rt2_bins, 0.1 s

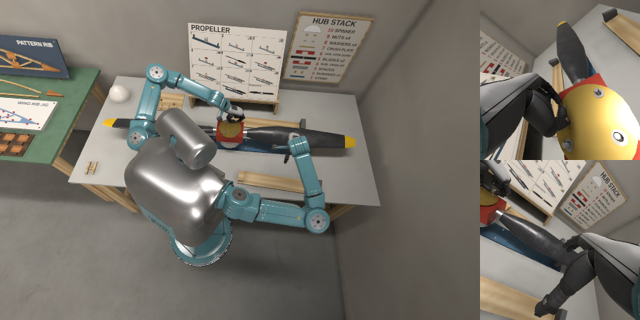R 450 -289 294, 0 0 -100, 97 26 0, 96, tips 15 -22 118, 21 115 118, 4 117 120. L 519 52 174, 0 1 -100, -75 67 0, 2, tips 18 -34 106, 18 -57 107, 7 -45 63. Base. Camera -155 -367 1199, 42 23 -88, 55 -83 4

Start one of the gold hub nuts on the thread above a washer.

0 128 128 128 128 128 128 0 128 128 128 128 128 128 128 128 128 128 127 128 128 128 102 255 128 128 128 128 128 128 128 128 128 128 128 128
